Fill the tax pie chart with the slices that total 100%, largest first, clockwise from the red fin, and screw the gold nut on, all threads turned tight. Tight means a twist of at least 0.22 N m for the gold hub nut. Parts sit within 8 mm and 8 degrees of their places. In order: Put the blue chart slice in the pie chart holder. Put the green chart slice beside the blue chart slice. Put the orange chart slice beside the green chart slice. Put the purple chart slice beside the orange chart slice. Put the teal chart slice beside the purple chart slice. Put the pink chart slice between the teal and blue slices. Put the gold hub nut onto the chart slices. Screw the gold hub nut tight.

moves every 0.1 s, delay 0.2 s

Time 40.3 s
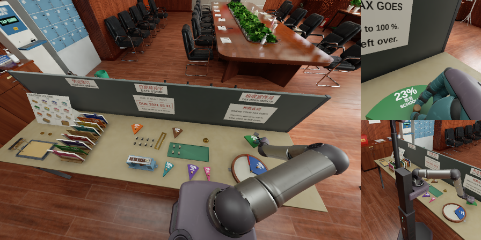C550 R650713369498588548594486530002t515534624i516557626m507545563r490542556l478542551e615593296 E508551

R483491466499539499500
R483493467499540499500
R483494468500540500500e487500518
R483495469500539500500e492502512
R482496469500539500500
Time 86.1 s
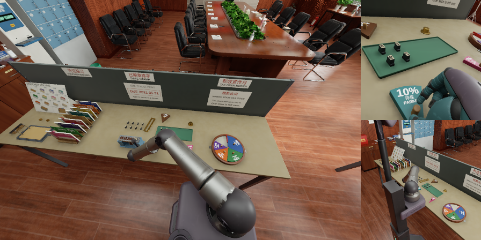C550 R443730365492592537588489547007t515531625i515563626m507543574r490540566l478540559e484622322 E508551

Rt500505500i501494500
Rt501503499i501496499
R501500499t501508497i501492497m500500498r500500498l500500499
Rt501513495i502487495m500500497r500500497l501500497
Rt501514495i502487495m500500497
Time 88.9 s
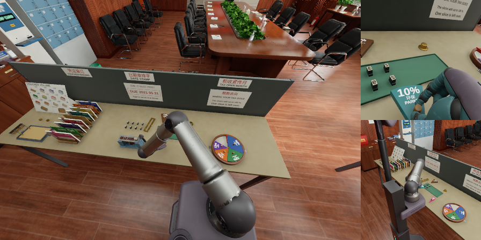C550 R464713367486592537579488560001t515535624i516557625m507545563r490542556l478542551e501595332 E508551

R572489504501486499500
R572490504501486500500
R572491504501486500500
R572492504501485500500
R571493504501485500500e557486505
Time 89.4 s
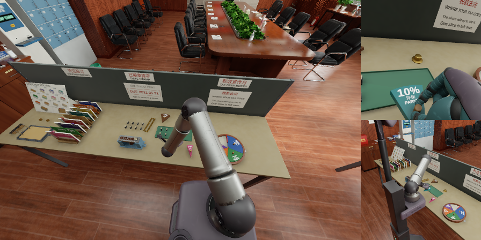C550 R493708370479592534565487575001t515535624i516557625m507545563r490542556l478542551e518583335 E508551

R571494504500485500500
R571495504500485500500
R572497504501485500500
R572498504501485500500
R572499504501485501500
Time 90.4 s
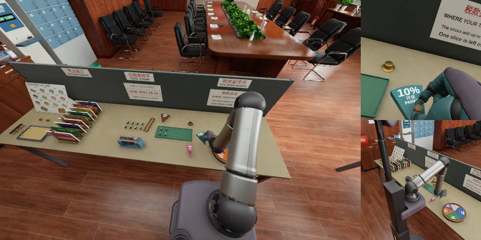C550 R550706375466591524530486594001t515535624i516557625m507545563r490542556l478542551e571577330 E508551

R571506504501485500500
R567508503500486500500
R561509502500487500500
R547507502500490500500
R533506501500492500500
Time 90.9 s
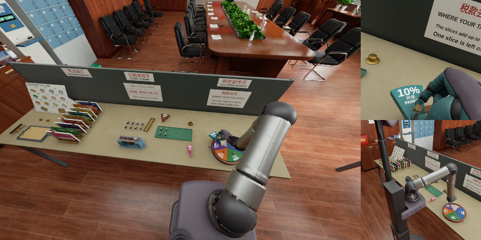C550 R578709377462591518510485598001t515535624i516557625m507545563r490542556l478542551e590583321 E508551

R518503500
hold
hold
hold
hold
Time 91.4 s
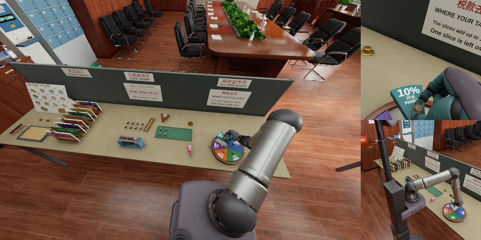C550 R589711377460591514501485599001t515535624i516557625m507545563r490542556l478542551e594587320 E508551

hold
hold
R498500500
hold
Rt502513496
R499499499
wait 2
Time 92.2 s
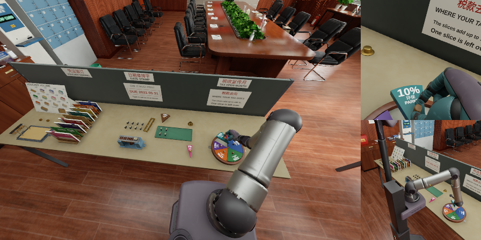C550 R589711377460591514501485599001t515535624i516557625m507545563r490542556l478542551e594587320 E508551

R500506499501500501500
R500513498502500503500
R501523497503500504500
R502528497504500505500
R501527497503500504500
R501522497
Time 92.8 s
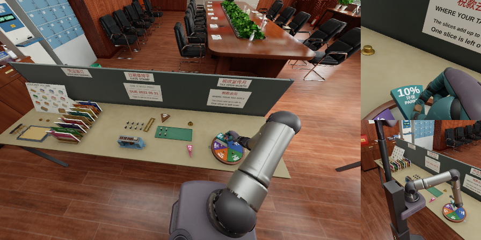C550 R589716377457589516502483599001t515535624i516557625m507545563r490542556l478542551e597594320 E508551

R501514497501500501500
R502508495
R502504495499500499500
R501503496497500498500
R499504499495500496500
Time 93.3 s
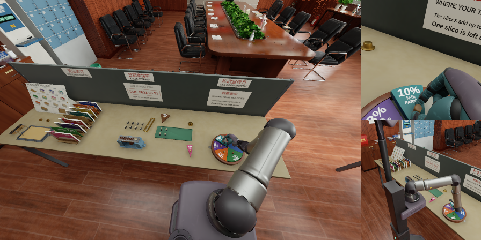C550 R590723376455587518502481598001t515535624i516557625m507545563r490542556l478542551e599601320 E508551

R497505501494500495500
R497504502494500495500
R497503502495500496500
R498502501
hold
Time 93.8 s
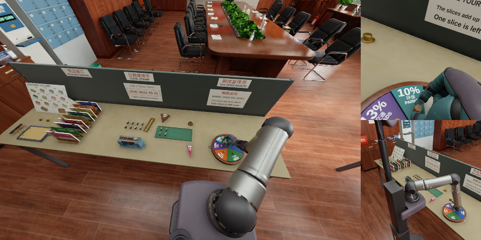C550 R590725376460591512502488599001t515535624i516557625m507545563r490542556l478542551e595599323 E508551

hold
hold
Rt502510497i502490496
R499498499t501503499i501497499
R499497499t500499500i500501500
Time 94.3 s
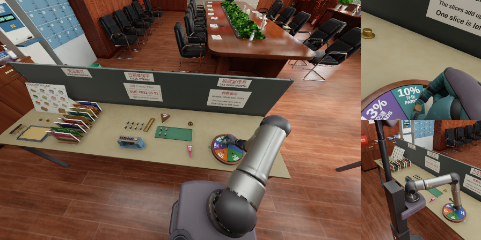C550 R589726376461591510501490599001t515535624i516557625m507545563r490542556l478542551e595599323 E508551

Rt499497500i499503500
Rt500495500i499505500
Rt500485500i499516500m500499505r500500503l500499501
Rt500488500i499514500m500499504r500499504l501498505
Ri500509500m500499508r500500505l500499504
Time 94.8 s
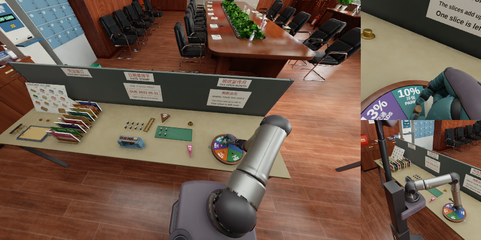C550 R589725376461591510501490599012t515528624i515565626m507544564r490542557l478541551e595599323 E508551

Rm499500506r500500504l500499503
Rm499500506r500500503l500500502
R500496499
R500492499r500500502l500500502
R498484499
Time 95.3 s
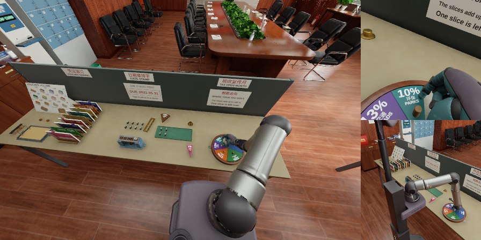C550 R589725376461591510501490599024t515519624i515574626m506543573r490542563l478540557e595599323 E508551

R493475497l500500502
R483469494500501500500r500499501
R471467490l501500501
R457471486500502499500r500499501
R445477482500503499500r500499501
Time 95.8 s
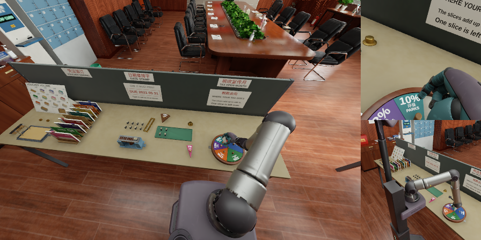C550 R585716375461591511502489599024t515519624i515574626m506543574r490541565l478540559e592589322 E508551

R437484480500504499500
R433491478500504500500
R432496478500504500500
R431501477500503500500
R432506478500503499500
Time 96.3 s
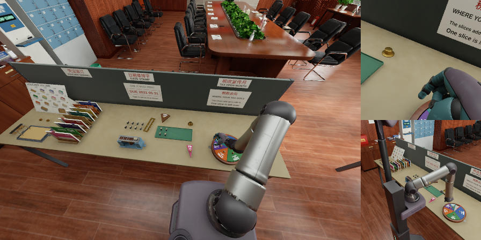C550 R561709368462592513507489599024t515519624i515574626m506543574r490540566l479540559e583579325 E508551

R433511477500503499500
R437515478500504499500
R442518479500504499500
R451519483
R464516487500502499500
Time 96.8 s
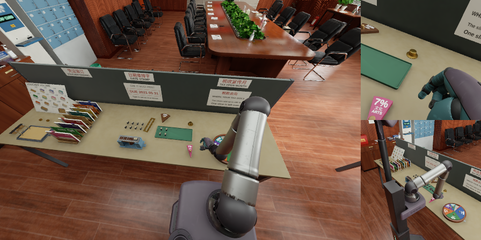C550 R534714359464592515512489599024t515519624i515574626m506543574r490540566l479540559e567585335 E508551

R478511492
R489505495
hold
hold
hold
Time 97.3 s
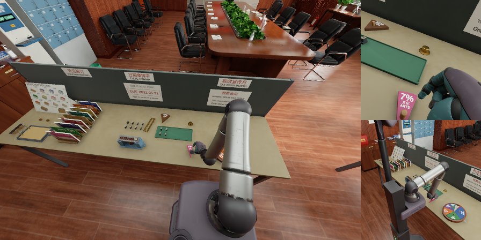C550 R524718356465593515514489598024t515519624i515574626m506543574r490540566l479540559e559591339 E508551

hold
R501500499
R500503500t501505500i500494500
R497510502
R494518503t500505500i500494500
R491526505t500504500i500494500
R491526504t500504500i500494500
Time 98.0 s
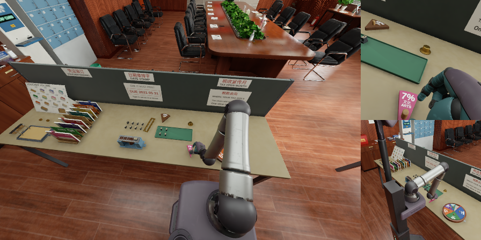C550 R523721356465592515514489598017t515524624i515569626m506543574r490540566l479540559e559594340 E508551

R492522504t500504500i500493500
R495515502501501500500t500504500i500493500
Rt499504500i500493500
R499503499t500504500i501493500
Rt500504500i501493499
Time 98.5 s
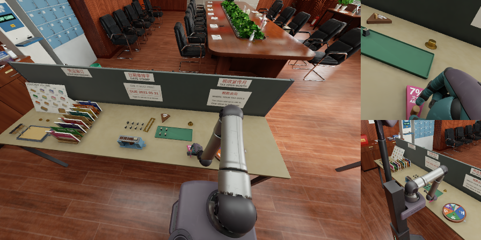C550 R520730358465592516514489598006t515530624i516559626m506543574r490540566l479540559e556603342 E508551

Rt500505500i501494499
Rt500504499i501494498
Rt501509497i502489496m500500498r500500498l500500498
Rt501513495i502485494m501500497r500500497
Ri502487495r500500497l501500497
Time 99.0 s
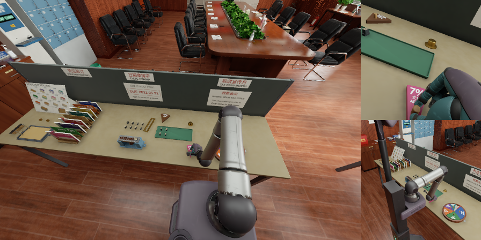C550 R520730358465592516514488598003t515532625i516555626m506543573r490540565l479540559e556604342 E508551

Rt501514496i502486495m500500497r500500497
Rm500500497r500500497l501501498
Rm500500497r500500497l500500498
hold
Rt502514496m500500497r500501497l500500498
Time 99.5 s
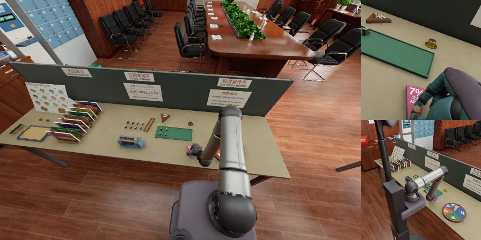C550 R520730358465592516514488598002t515532624i516554626m507543568r490540560l479540554e556604342 E508551

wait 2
R501499499m500500497r499501498l500501498
R502499499
hold
Rm500501499r500502499l500501499
hold
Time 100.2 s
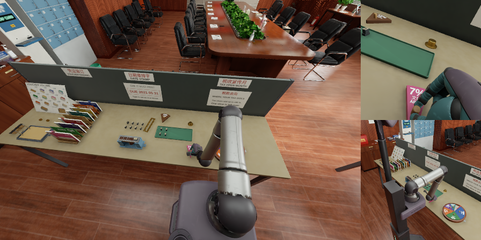C550 R520730358465592516514488598002t515532624i516554626m507544564r490541557l478541551e556604342 E508551

hold
R500495499e497494500
R501488499e497487499
R503478500
R507469501
R518463505500499501500
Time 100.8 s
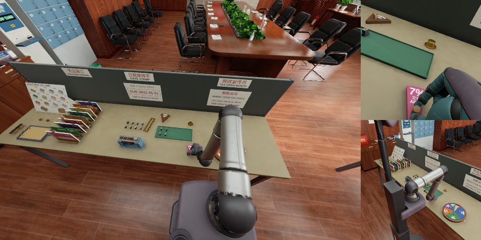C550 R521728358465592516514488598003t515532624i516554626m507545563r490543556l478542551e556600342 E508551

R530462508501499501500
R546465513501499500500
R557470516501499500500
R564476519501498500500
R568480520502498500500
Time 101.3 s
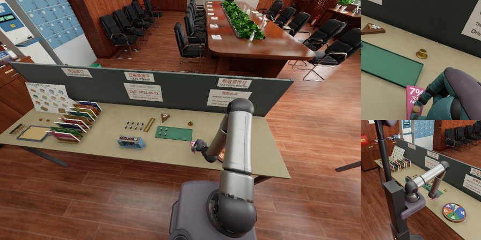C550 R531714361465592516513488598003t515532624i516554626m507545563r490543556l478542551e565584335 E508551

R569485520502498500500
R570488520
R570492520501498500500
R571495520501498500500e534503479
R571499520502498500500
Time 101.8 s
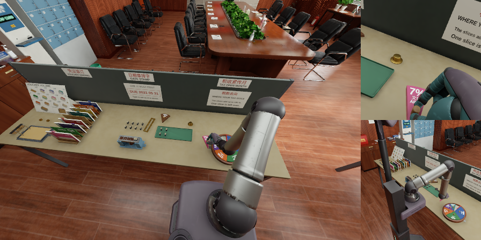C550 R558707370464592517511486598003t515532624i516554626m507545563r490543556l478542551e583578324 E508551

R570503520
R565507519502499500500
R559510517
R545510513501499499500
R532508509
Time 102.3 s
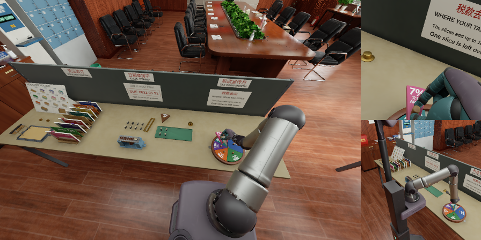C550 R586708379463591518509484598003t515532624i516554626m507545563r490543556l478542551e594584319 E508551

R517505505
hold
hold
hold
hold
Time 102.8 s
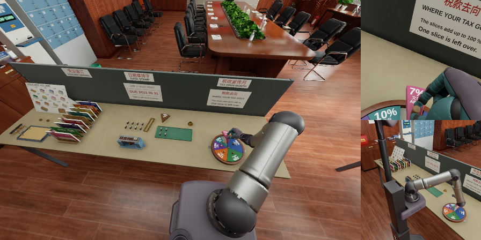C550 R597711382464591518508483598003t515532624i516554626m507545563r490543556l478542551e596589319 E508551

hold
hold
hold
R498499499
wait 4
R500505499503499501500
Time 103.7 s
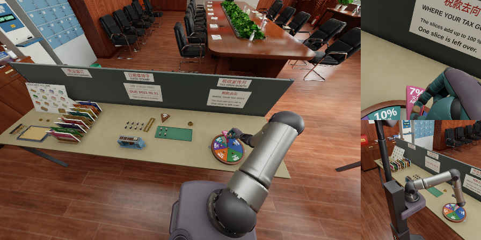C550 R596711382464591518508483598003t515532624i516554626m507545563r490543556l478542551e596588319 E508551

R501512498505499502500
R501523497508498503500
R501529497510498503500
R501528497509498503500
R500522497
R500514496503500501500
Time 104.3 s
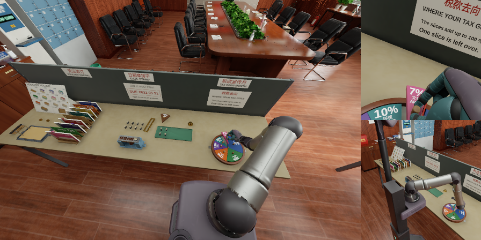C550 R597718382461588525506475597003t515532624i516554626m507545563r490543556l478542551e601600318 E508551

R500509495
R500505493
R500502493
R500501493499500499500
R500502495497500499500
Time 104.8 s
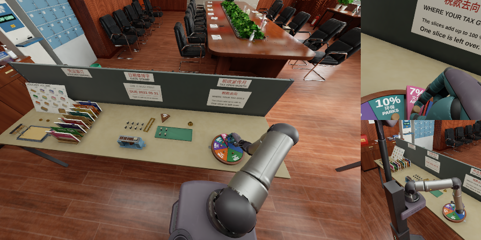C550 R597724381459587529506472596003t515532624i516554626m507545563r490543556l478542551e603605317 E508551

R500503498494500499500
R499504501492500499500
R499504503492500499500
R499504502494500499500
hold
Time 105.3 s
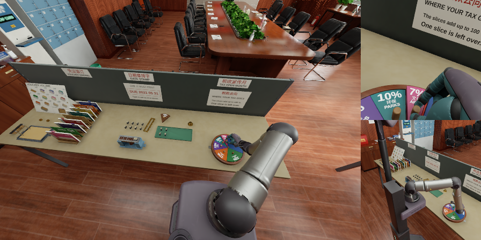C550 R597725380460589523506478597002t515532624i516555626m507545563r490543556l478542551e601604319 E508551

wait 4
Rt501507498i501493498
R500499499t499500500i500499500
R500498499t500498500i500502500
Rt500496500i500504499
R499498500t500490500i499514499m500500502r500499502l500499501
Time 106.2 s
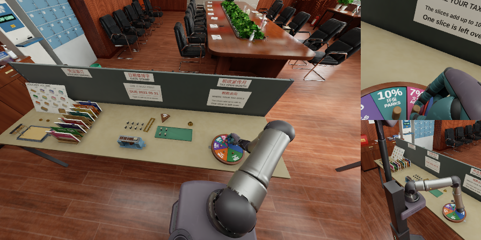C550 R597726380461590519506482598004t515531624i516556627m507545563r490543556l478542551e600603320 E508551

Rt500484500i499520499m500497504r500497504l501497503
Rt500490500i499514500m500499507r500499505l500499504
Rt500497500m500500506r500499503l500499503
Rm500501506r500500502l501499505
Ri500499500m500500504r500500502
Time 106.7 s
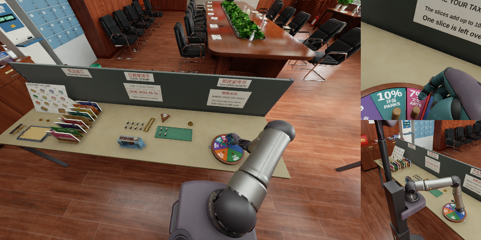C550 R597725380461590519506482598026t515518624i515575625m507543568r490541560l478540554e600603320 E508551

R500497499t499501500m500500503r500500502l501500504
R500491499t499501500r500500502l500500502
R500482499r500500502
R499471499r500500502
R499468499r500500502
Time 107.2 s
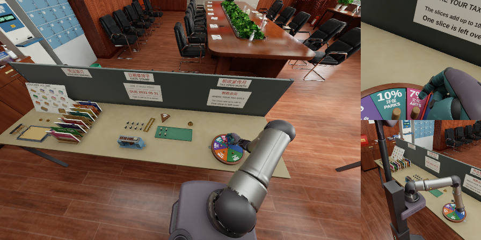C550 R597724380461590519506482598024t515519624i515574626m507543574r490541563l479539559e599601320 E508551

R499471499
R499480499r500499501
R499489499
hold
hold
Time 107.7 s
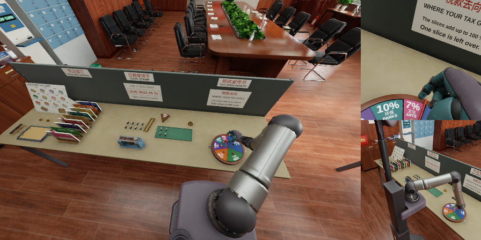C550 R597714380461590519506482598024t515520624i515574626m507543574r490540566l478539560e598592319 E508551

hold
Rt500499500i500502500m499500501
Rt500493501i501509501m499501509
R500499499t500481501i503520501m498514535
Rt501475500i507525500m498537547
Rt501476498i505518499m499557538
Rt500486497i505512498m502543516
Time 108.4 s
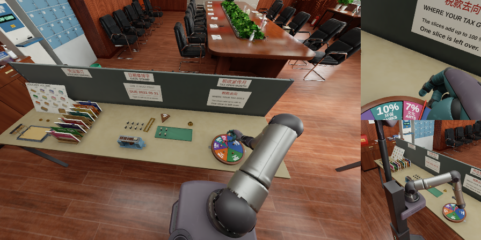C550 R597713380461590519506482598047t515507626i517589627m505549599r490540566l479539559e597592319 E508551

Rm502526501
Ri502503499m502512499
R499499499
Rm500503500
R498498500t500513501i500488501m500490500
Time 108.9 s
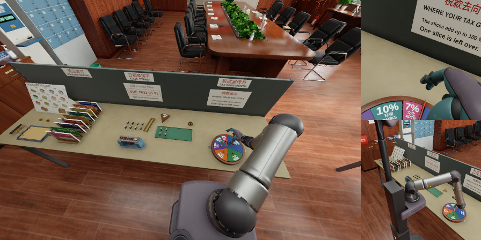C550 R597713380461590519506482598096t515488623i523606624m506605625r490540566l479539559e597592319 E508551

R493497504499500499500t500517501i500485501m500488500
R485494509499500498500t500515501i500487500m500488500
R473491517498501496500t500511500i500489500m500488500
R462488525497501494500t500507500i500494500m500488500
R452488532496502493500i500495500m500495500
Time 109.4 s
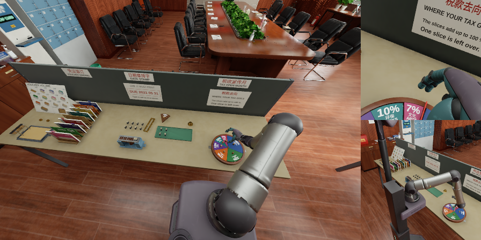C550 R594712382462591518506483598072t515505624i523590625m506593625r490540566l479539559e595589320 E508551

R446489536496502492500i500499500
R443492538496502491500t500506500i500497500m500499500r500500499l500500499
R442494539496502491500t500501500i500499500m500499500r500501500l501500500
R442498539495502491500t500499500i500499500m500498500r500500501
R442500539495502491500r500500501l500500501
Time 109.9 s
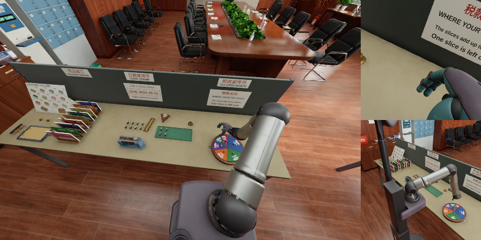C550 R575709395472595514507487599056t515513624i523583625m506585625r490540566l478539559e578583329 E508551

R442503539495502491500
R442506539496502491500m500499500
R443509539496502491500
R443511539496502492500
R444514538496502492500
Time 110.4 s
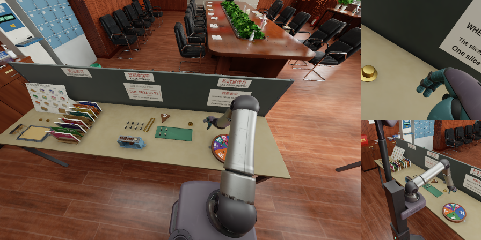C550 R553710412484598508508493599057t515511624i523583625m506583625r490540566l478539560e553585338 E508551

R446516537496502492500
R449518534496502492500
R455518530497502493500
R466516523498501495500
R477511515499501496500
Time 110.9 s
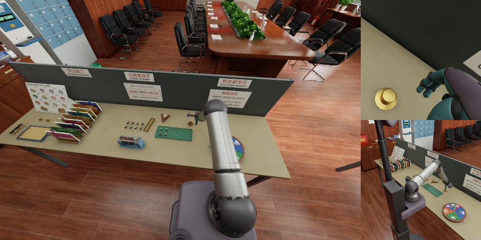C550 R531717427496600502511499599057t515511624i523583625m506583625r490540566l478539560e531599342 E508551

R489506507
hold
hold
hold
R501499499
